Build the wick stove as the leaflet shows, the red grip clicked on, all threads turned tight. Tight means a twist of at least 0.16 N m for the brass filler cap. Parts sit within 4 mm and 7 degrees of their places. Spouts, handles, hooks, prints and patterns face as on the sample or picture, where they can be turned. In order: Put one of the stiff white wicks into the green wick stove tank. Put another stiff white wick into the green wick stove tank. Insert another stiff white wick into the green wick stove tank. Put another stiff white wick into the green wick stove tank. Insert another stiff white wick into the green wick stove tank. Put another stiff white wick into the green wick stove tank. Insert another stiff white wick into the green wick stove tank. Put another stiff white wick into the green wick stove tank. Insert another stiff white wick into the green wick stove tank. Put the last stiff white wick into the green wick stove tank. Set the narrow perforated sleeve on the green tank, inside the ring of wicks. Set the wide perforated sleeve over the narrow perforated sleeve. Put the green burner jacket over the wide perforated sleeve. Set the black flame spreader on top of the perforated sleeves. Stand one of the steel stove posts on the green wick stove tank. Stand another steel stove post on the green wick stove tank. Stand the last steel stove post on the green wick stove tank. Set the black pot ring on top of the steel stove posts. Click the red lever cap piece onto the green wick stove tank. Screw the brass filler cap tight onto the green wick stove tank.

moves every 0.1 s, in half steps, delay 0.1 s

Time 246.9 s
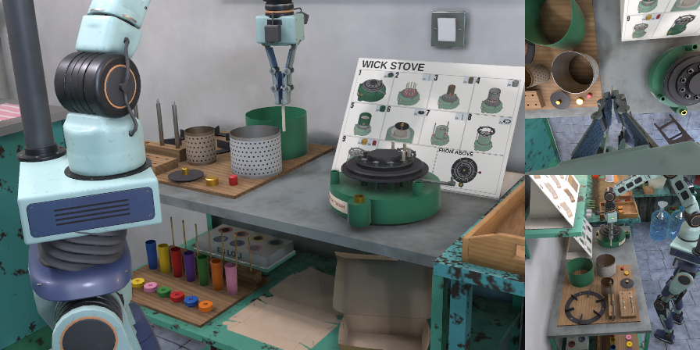C519 R512584637499600501589501455006e460478575

R598492446500522500500
R597492445500522500500
R598492443499524498500
R594494447499522498500
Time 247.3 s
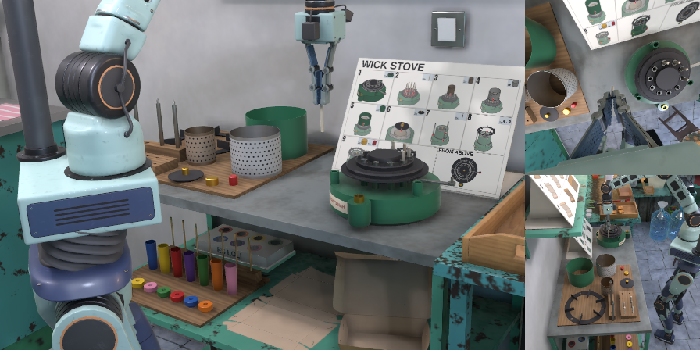C519 R531582626499600500582501442006e467481574

R593494450500522497500
R586494454502520499500
R568494463500516500500
R551496471499512498500
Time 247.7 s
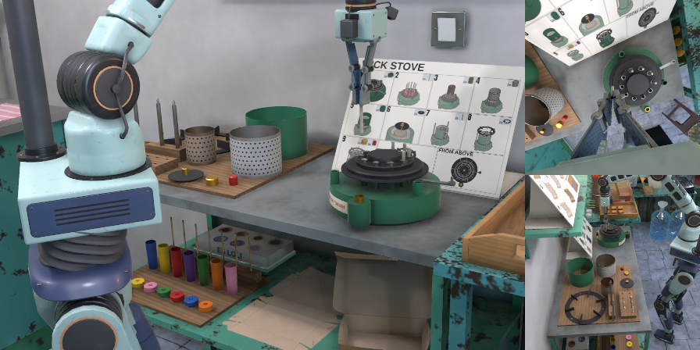C519 R551581615499600500571501430006e477487573

R527498486
hold
hold
hold
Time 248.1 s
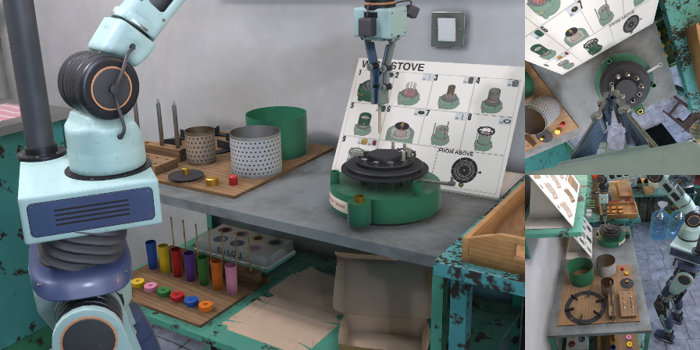C519 R558580612500600500567500426006e481490572

R498520501501500502500e502508509
R498538501
R498544501501504502500
R500532500500510500500
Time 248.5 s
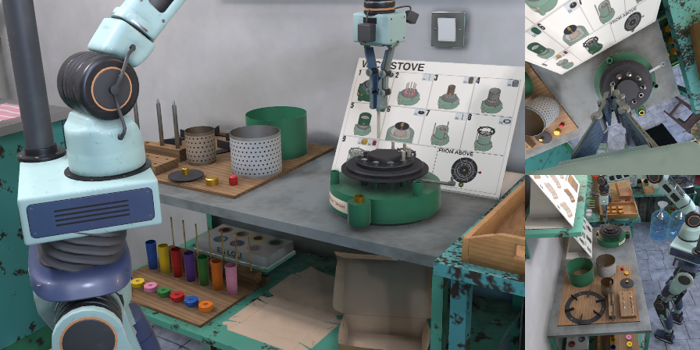C519 R558586612499600500567501426006e482492574

R500522497500520500500
R500516500500528500500
R500512500500534500500
R500508500500536500500
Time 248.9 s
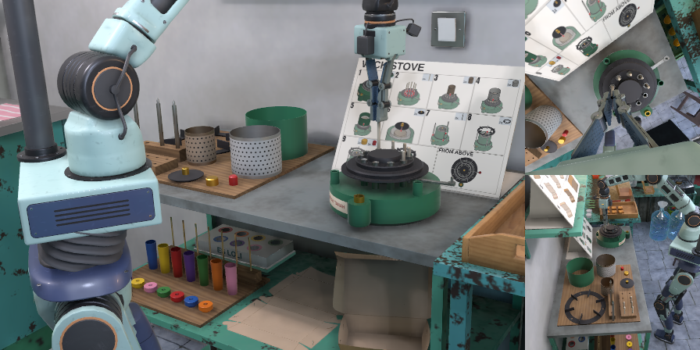C519 R557590612499600501557501418006e482493575

R500512500500534500500
R500518500500530500500
R500528500500520500500
R500536500
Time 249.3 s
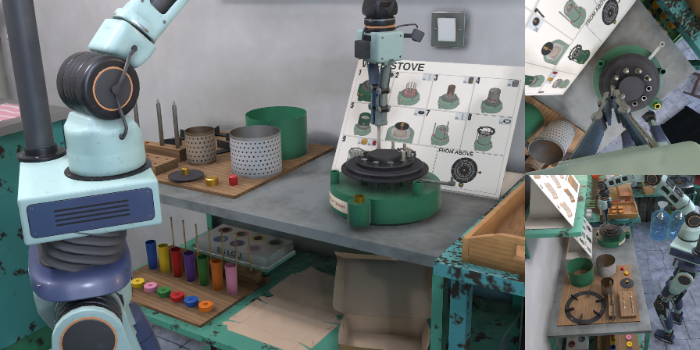C519 R558592612499600501534501406006e482493577

R500540500
R500540500
R500532500
R500524500
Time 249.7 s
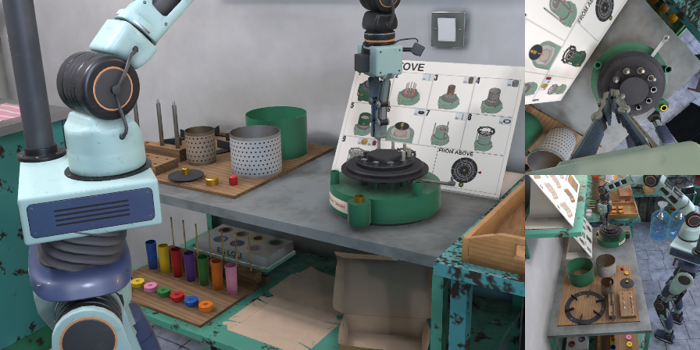C519 R557601612499600501531501405006e483496578

R500520500
R500516500
R500510500
hold
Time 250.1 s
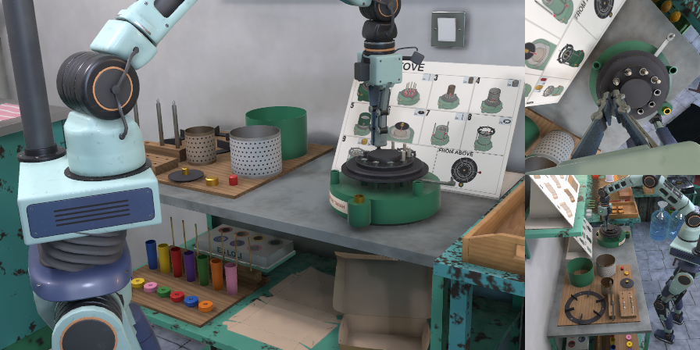C519 R557604612499600501531501405006e484497578

hold
R500506500498500501511
R500504500
hold
R500494500
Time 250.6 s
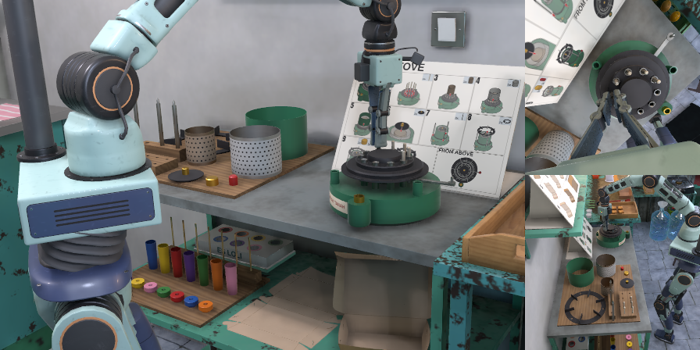C519 R557604612499600500531501405017e484498579

R500468500
R495440504
R474426513502496499500
R448430524500492500500
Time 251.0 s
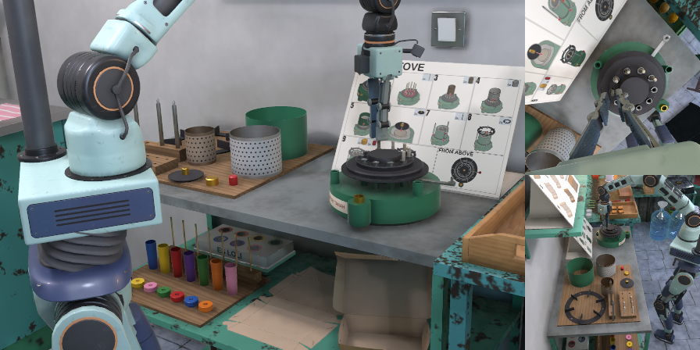C519 R557598612499600500531501405017e482495578

R422458537500490500500
R409492543500490500500
R403510545498488501500
R403512545498488501500
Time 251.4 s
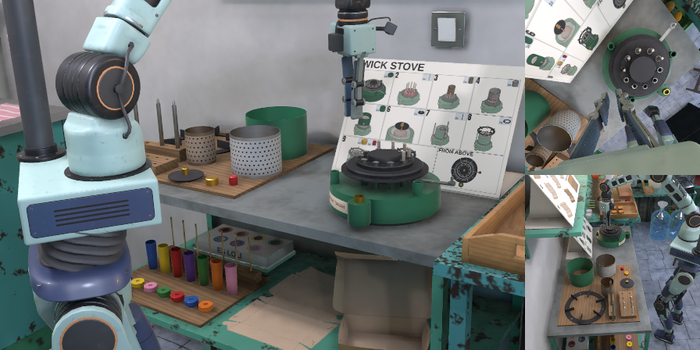C519 R542589619500600501537501407017e471485577

R404512547501488502500
R404514547501488502500
R403514545498488501500e453486512
R401514547498486501500e454488514
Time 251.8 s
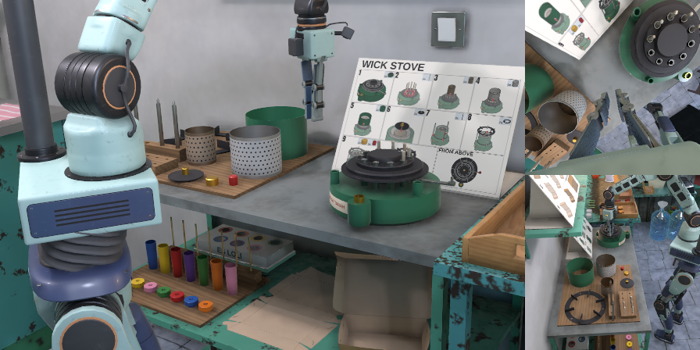C519 R521591629500600501546501411017e461480577

R403512548501488502500
R403512545501488502500
R404512544500488500500
R404512547500488500500
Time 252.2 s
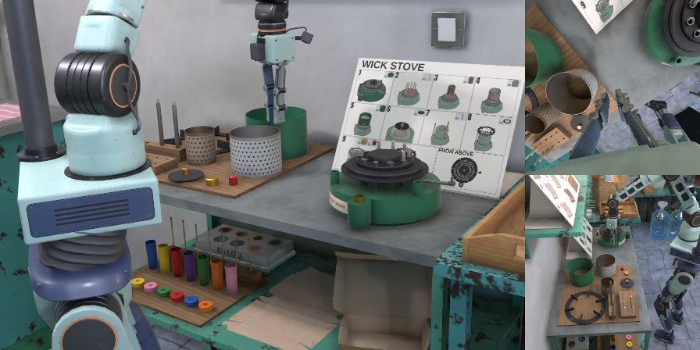C519 R499594639499600501554501416017e451478580

R406512546500488500500
R404512547500488503500
R401512547500488503500
R404512547500486500500
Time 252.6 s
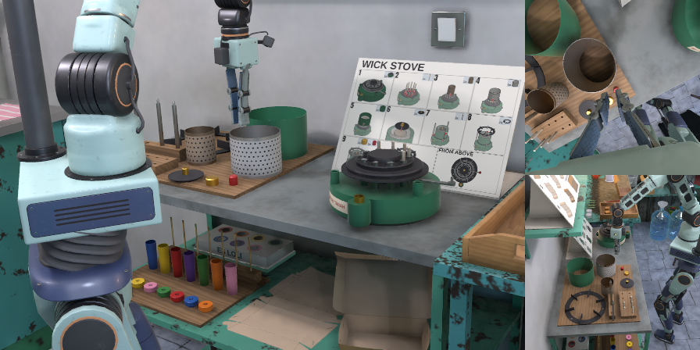C519 R475597650499600500562501422017e442478584

R401512547502486499500
R401514547500488500500
R404514547501488502500
R403512548501488502500
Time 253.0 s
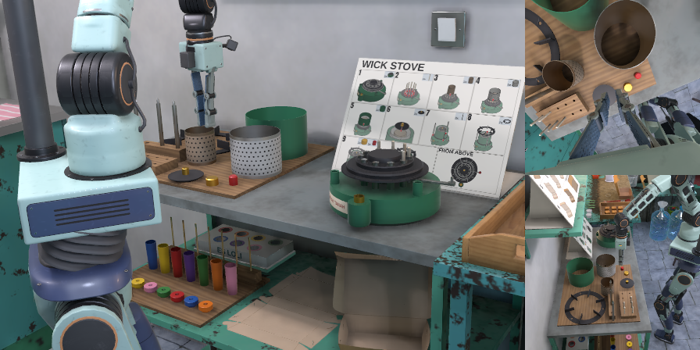C519 R457599658500600500569500427017e437480587

R404512547500488500500
R403512548500486500500e456524531
R401514547500486500500
R401512547501488502500
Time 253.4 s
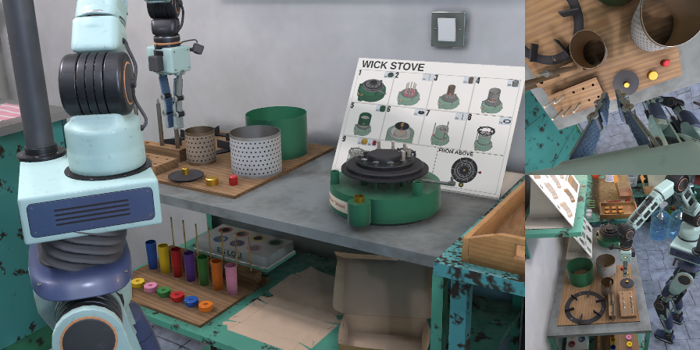C519 R436602668499600500575500434017e429485594

R410510545501490502500
R418510541501490502500
R430510534500490500500
R449506523502492499500
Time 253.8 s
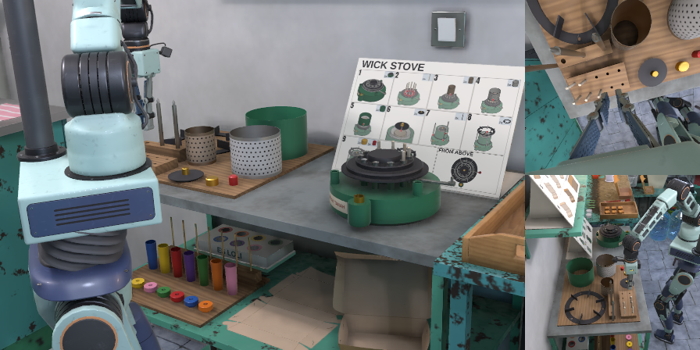C519 R413605678499600499581500442017e419493602

R474502513
hold
hold
hold
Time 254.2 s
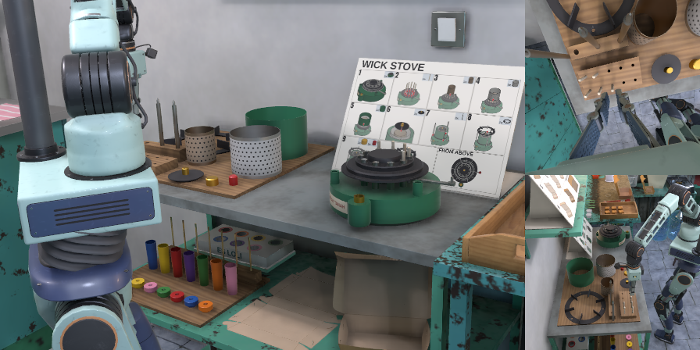C519 R409606681500600500583500444017e417494602

R500500500
R500512500
R500534500
R500546500498500501500
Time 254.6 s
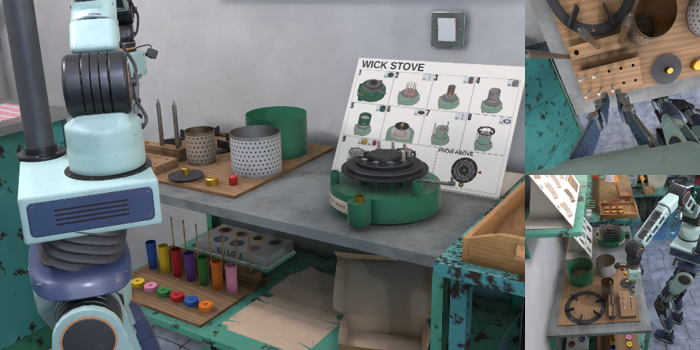C519 R409606681500600500583500444017e417495603

R500546500
R500532500
R499514498
hold
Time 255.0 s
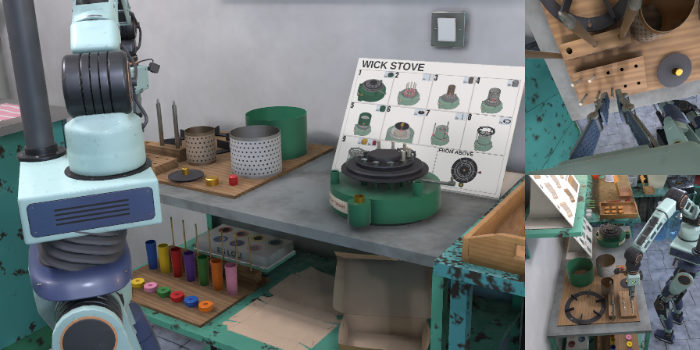C519 R409616681499600499583500444017e417499606

hold
R500500500500500500483
hold
hold
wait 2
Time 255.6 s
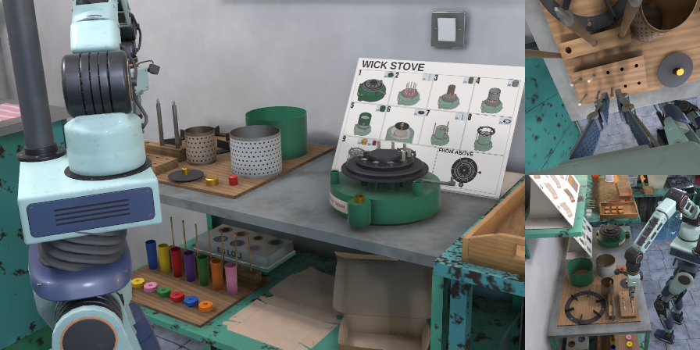C519 R408616680499600499583501444017e417499606

hold
hold
hold
hold
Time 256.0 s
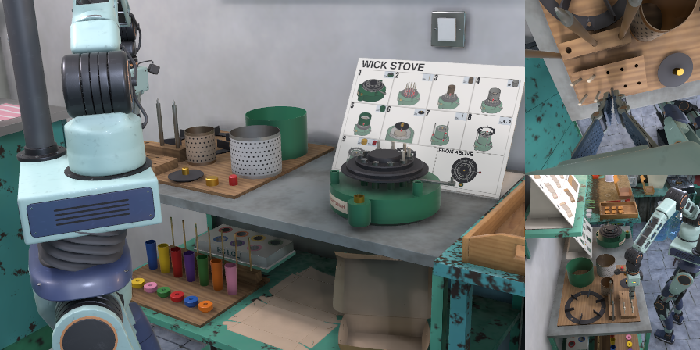C519 R408616680499600499583501444006e417499606

hold
R500482500
R500452500
R503422497
